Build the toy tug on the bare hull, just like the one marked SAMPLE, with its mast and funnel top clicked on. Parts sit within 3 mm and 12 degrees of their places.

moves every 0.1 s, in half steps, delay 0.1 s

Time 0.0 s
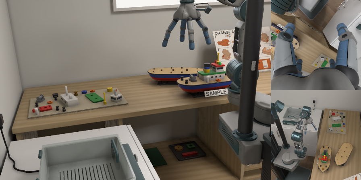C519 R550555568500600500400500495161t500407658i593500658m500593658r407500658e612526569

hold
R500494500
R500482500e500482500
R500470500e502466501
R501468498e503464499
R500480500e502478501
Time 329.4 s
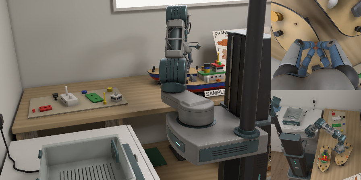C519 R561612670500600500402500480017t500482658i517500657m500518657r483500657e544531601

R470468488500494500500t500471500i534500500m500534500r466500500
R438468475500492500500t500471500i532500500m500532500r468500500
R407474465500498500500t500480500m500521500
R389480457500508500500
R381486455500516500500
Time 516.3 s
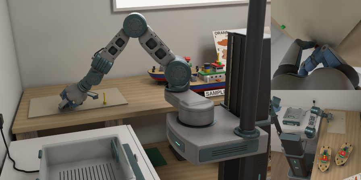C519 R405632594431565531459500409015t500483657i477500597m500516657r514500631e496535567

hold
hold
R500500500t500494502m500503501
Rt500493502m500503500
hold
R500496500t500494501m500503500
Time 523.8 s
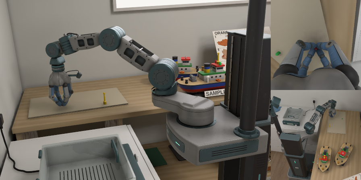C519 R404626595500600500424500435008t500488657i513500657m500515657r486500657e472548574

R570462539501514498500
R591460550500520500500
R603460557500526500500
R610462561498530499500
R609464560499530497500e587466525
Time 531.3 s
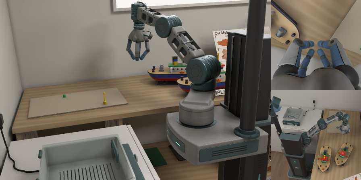C519 R495592665491599507401491508022t500480658i521500658m500520658r480500657e533544604

R381524464507472504500
R381524464507470504500
R381526464509466505500
R382528465510462503500
R384528466511460501500
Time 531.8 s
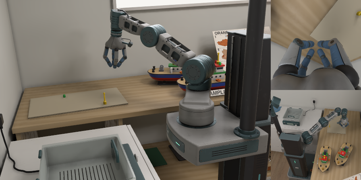C519 R462598655487599510403489480022t500480658i521500658m500520658r480500657e515554601

R382530465511458501500
R382532465511456501500
R384534466511454501500
R384536466513454501500
R384538466513456501500e420538479
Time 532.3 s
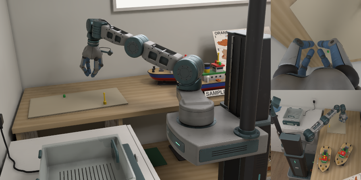C519 R431607645482598512419492442022t500480658i521500658m500520658r480500657e496564598

R388538468512458500500e421538481
R399538472509470500500e434526484
R414536478506482501500e444502485
R436530483504490500500e455498482
R455522486502494501500e467504486
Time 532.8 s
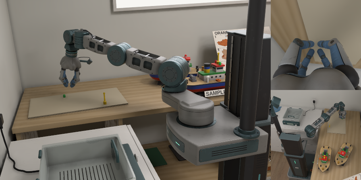C519 R403617637480597514441500419022t500480658i521500658m500520658r480500657e476570592

R477512496
R495504502
hold
hold
hold
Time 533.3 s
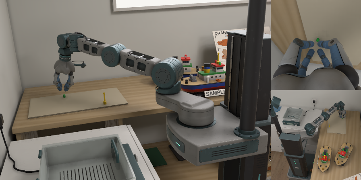C519 R397620635479597515443500418022t500480658i521500658m500520658r480500657e472571591

hold
Rt500498500i489500496m500502500r494500500
Ri486500494
Ri487500493r493500500
Ri487500493r494500500
Ri487500492r495500500
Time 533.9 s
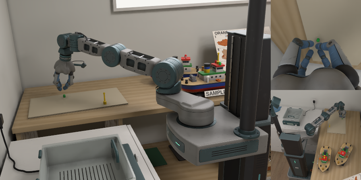C519 R397620635479597515443500418025t500478658i509500653m500522658r474500657e472571591

Ri488500492
Ri488500491
Ri489500491
Ri489500490
Ri490500490
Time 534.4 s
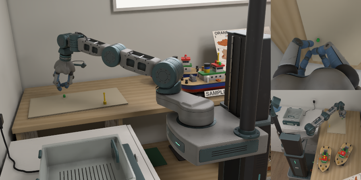C519 R397620635479597515443500418025t500478658i492500641m500522658r469500657e472571591

Ri490500489
Ri492500490
Ri494500492r506500501
Ri497500493r509500499
Ri498500495r514500495
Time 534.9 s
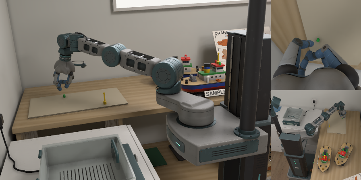C519 R397620635479597515443500418025t500478658i478500626m500522658r472500658e472571591

Ri499500495r514500494
Ri499500495r514500494
Ri498500495r513500494
Ri498500493r513500493
Ri498500493r513500493
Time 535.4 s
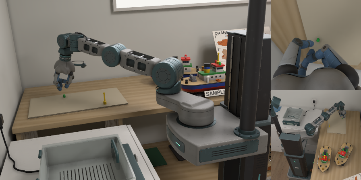C519 R397620635479597515443500418025t500478658i478500620m500522658r482500655e472571591

Ri498500493r513500493
Ri498500493r513500493
Ri498500493r512500492
Ri499500494r512500492
Ri500500494r512500492
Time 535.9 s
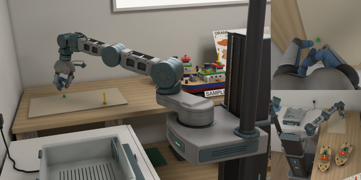C519 R397620635479597515443500418025t500478658i476500608m500522658r493500648e472571591

Ri500500495r506500500
Ri500500495r511500491
Ri500500495r511500491
Rr511500490
Rr510500490
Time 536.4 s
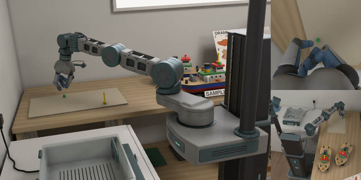C519 R397620635479597515443500418025t500478658i476500600m500522658r506500640e472571591

Rr509500490
hold
Rr505500494
hold
hold
R500512500
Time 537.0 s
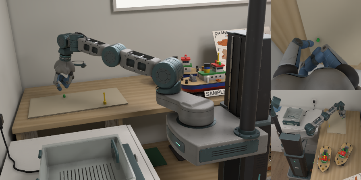C519 R397620635479597515443500418025t500478658i477500598m500522658r514500631e472571591

R499526502r503500497
R499538502
R501542503
R500536500
R500524500
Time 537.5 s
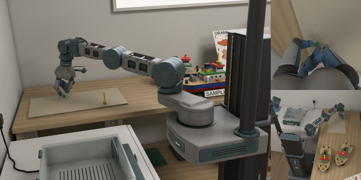C519 R397629636479597515443500418025t500478658i477500598m500522658r514500631e473575592

R501512498
hold
hold
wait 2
Rt500503501m500498500
hold
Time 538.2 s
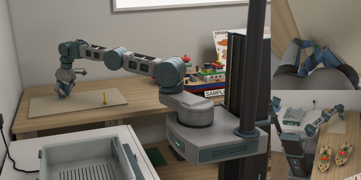C519 R397631636479597514443500418025t500478658i477500597m500522658r514500631e474575592

R500502500
Rt500503501
Rt500503500
Rt500503500
Rt500504499
Rt500505499
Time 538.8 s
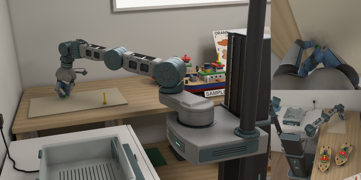C519 R397630636479597515443500418020t500481659i477500597m500520658r514500631e474575592

Rt500506498
Rt500507498
Rt500507497
Rt500506497
Rt500500499
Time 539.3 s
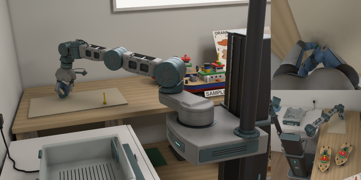C519 R397631636479597515443500418011t500489657i477500597m500519657r514500631e474575592

Rt500497500
Rt500496501
R501498498t500495501
R504494497t500497501m500501501
R510494494t500500501m500500501
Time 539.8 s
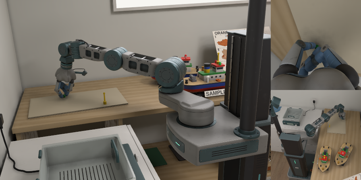C519 R397631635479597514443500418014t500486657i477500597m500519657r514500631e474575592

R516498488e523502499
R525500484t500502500e532502500
R529500482e533500498
R532498479
R534500475
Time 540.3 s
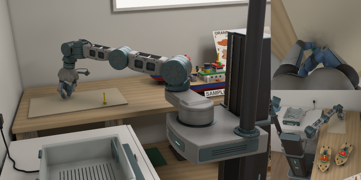C519 R402630632479597515443500418014t500486658i477500597m500519658r514500631e480575592

R534498475
R530500478
R524500481
R519500486
R515504490
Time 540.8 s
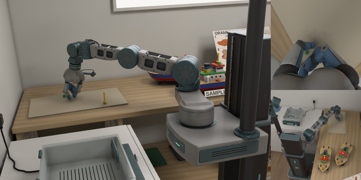C519 R410630626479597515443500418014t500486658i477500597m500519658r514500631e490573589

R509506496
R504506497
hold
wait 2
Rt500497500m500502500
hold
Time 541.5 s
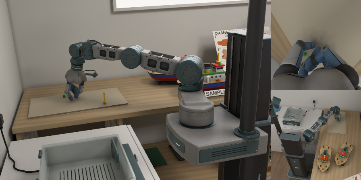C519 R412631625479597515443500418013t500486658i477500597m500519658r514500631e492573589

hold
Rt500497499m500503500
hold
Rt500497499m500504501
Rt500495501
Rm500503501
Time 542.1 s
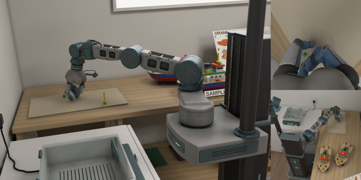C519 R412631625479597515443500418019t500482656i477500597m500520657r514500631e492573589

Rm500501501
Rt500497501m500500501
Rt500497501m500499500
Rt500496502
R499500502m500499501
R499494502m500500501
R498486503m500501501
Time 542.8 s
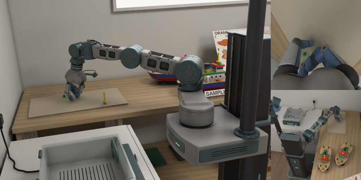C519 R412630625479597515443500418025t500476659i477500597m500519658r514500631e492573589

R493476505t500500499
R484472509t500502499m500502500
R471482519m500502500
R460492526m500502500
R454498529t500501500
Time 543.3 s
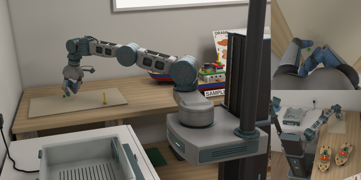C519 R408626628479597514443500418025t500477658i477500597m500521658r514500630e488571590

R454500529
R459502528m500500499
R465504522
R479514513
R494524506
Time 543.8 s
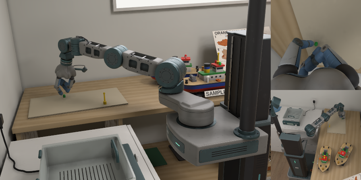C519 R397626635479597514443500418025t500478658i477500597m500522657r514500631e474573591

R501520503e504518502
R501512503e501514503
R498508499
R500506500
hold
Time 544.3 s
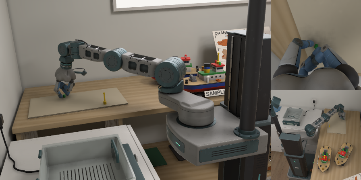C519 R397631635479597514443500418025t500478658i477500597m500522657r514500630e473576592

Rt500500499
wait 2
Rt500503501m500498500
Rt500503501
Rm500498500
Rt500503500m500498500
Rm500498500
Rt500503500m500498500
Rt500503500m500498500
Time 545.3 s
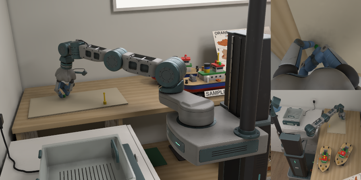C519 R397631635479597515443500418016t500482659i477500597m500518657r514500630e473576592

Rm500498500
Rt500503500m500498500
Rt500504500m500498500
Rm500498500
Rt500506498m500498500
Rt500506497m500498500
Rt500504497
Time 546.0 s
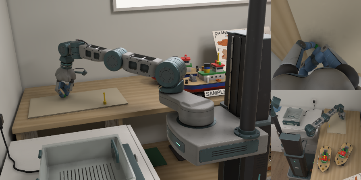C519 R397631635479597515443500418011t500486658i477500597m500516658r514500630e473576592

Rt500502498
Rt500500499m500498500
Rt500499499
Rt500499500m500497500
hold
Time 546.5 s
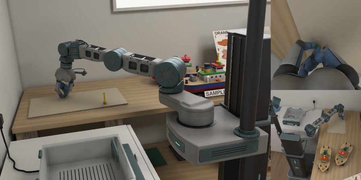C519 R397631635479597515443500418011t500486657i477500597m500516658r514500630e473576592

Rt500501501m500496499
Rt500503500m500496498
Rt500503500m500497498
Rt500504500m500498499
Rt500504499
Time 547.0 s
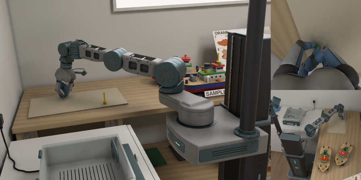C519 R397631635479597515443500418010t500486658i477500597m500515658r514500630e473576592

R500502500t500504498
Rt500501498
R500500500t500498499m500497498
hold
R504498497
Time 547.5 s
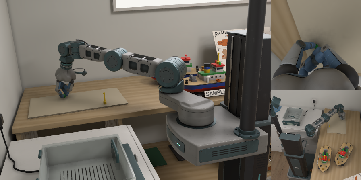C519 R397631635479597514443500418011t500484658i477500597m500514658r514500630e474576592

R507496495t500503500
R514496492t500504500m500499500
R518498487
R523500483t500505499m500498500
R527500481t500505498m500496499
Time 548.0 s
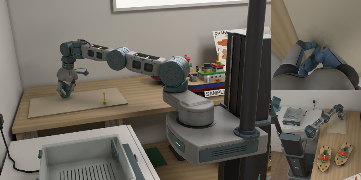C519 R401630632479597515443500418010t500487659i477500597m500516659r514500630e479575591

R532500479t500502498m500495498
R534500475
R533500477
R529500480
R523500483e524506493
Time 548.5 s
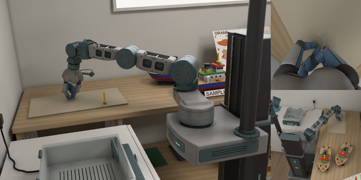C519 R409630627479597515443500418010t500486658i477500597m500515659r514500630e489573589

R519500486
R512502491
R506504497
R503504499
hold
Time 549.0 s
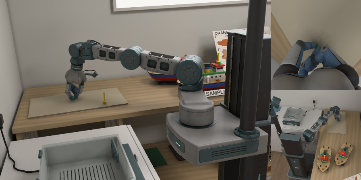C519 R412631625479597515443500418010t500486658i477500597m500515658r514500630e492574588

Rt500499500m500498499
Rt500500499
Rt500497500m500502500
Rt500497500
Rt500497500
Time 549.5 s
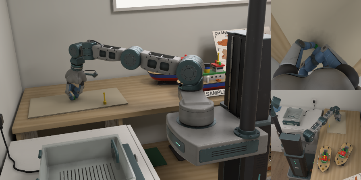C519 R412631625479597515443500418012t500484657i477500597m500515658r514500630e492574589

Rt500497499m500502500
Rt500497499m500502500
Rt500497500
Rt500495501m500502500
Rm500502500
hold
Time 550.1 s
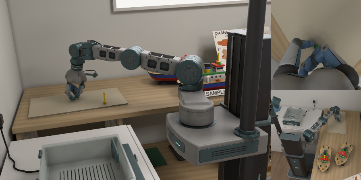C519 R412631625479597515443500418020t500478657i477500597m500517657r514500630e492574589

Rt500496501m500503500
R500500500t500495501m500503501
Rt500495501m500504501
Rm500504501
Rt500498500m500504501
R500498500t500501500m500504501
R500492500t500503500m500504501
R500484500m500504501
R500478500m500501500
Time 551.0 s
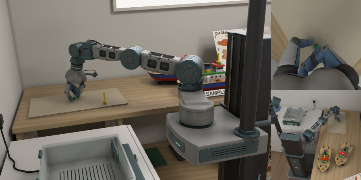C519 R412630624479597515443500418030t500475658i477500597m500524659r514500630e492573588

R500474500m500500499
R500474500
R498482499
hold
R500498500
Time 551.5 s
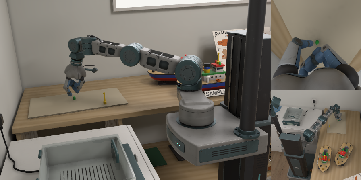C519 R412624624479597515443500418029t500476658i477500597m500524658r514500630e492570588

hold
Rt500503500i510500531m500496500r478500521
R500498500496510498500t500501499i548500560m500498499r466500527
R497494501492520493500t500506497i546500558m500491496r475500521
R496490503488532489500t500502500i541500546m500498500r485500508
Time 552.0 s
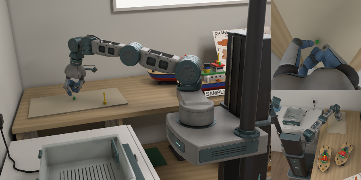C519 R412624625481597514439499421025t500478657i489500629m500522657r486500654e489569588

R496488503484542484500t500505499i516500512m500493498r503500499
R496486503482546483500t500509496i493500496m500487494r512500493
R495484502483546486500t500499501i502500501m500502501r497500501
R497488501488538489500
R499492502491526491500i507500504
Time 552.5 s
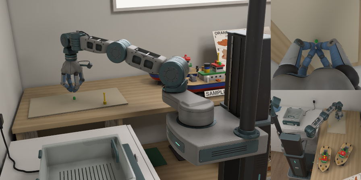C519 R412620625495600504415498447008t500486654i514500653m500512654r489500653e476566588

R502496501
R500498500499504497500t500499500
hold
hold
R500502500
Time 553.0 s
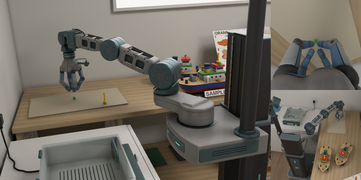C519 R412619625500600500410500457021t500480657i520500657m500520657r480500657e471563587

hold
hold
hold
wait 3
R502512501
R502528501
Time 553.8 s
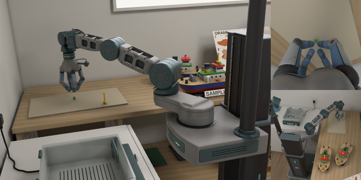C519 R412619625500600500410500457021t500480657i520500657m500520657r480500657e471563587

R501540503
R500544500
R500538500
R500528500
R500514500
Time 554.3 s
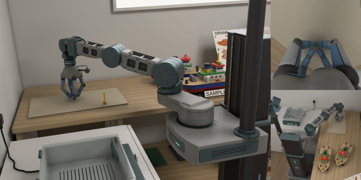C519 R412629625500600500410500457021t500480657i520500657m500520657r480500657e472572589

hold
hold
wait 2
R500500500t500505500i496500500m500496500r505500500
hold
Rt500505500i495500500m500496500r505500500
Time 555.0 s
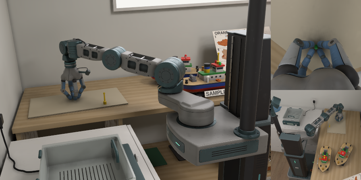C519 R412631625500600500410500457018t500482658i519500657m500519657r482500657e472574589

Rt500505500i495500500m500495500r505500500
Rt500505500i495500500r505500500
Rt500501500i499500500m500498500r503500500
Rt500503498i495500497m500496497r505500497
Rt500506496i491500494m500491494r509500494
